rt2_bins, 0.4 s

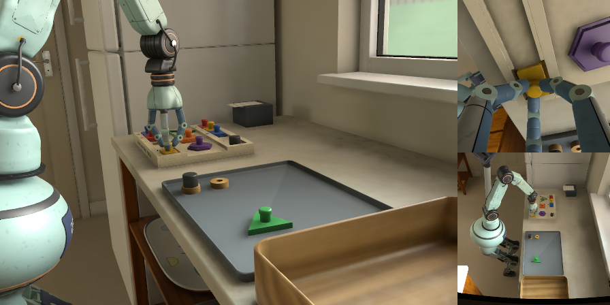R 311 158 56, -1 0 -100, 66 -75 0, 15, tips 0 -15 146, 14 9 146, -13 8 146. Base. Camera 43 -945 321, 36 90 -26, 92 -38 -5

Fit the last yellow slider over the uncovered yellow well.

0 129 158 128 128 128 128 254 128 128 128 128 128 128 128 128 128 128 128 128
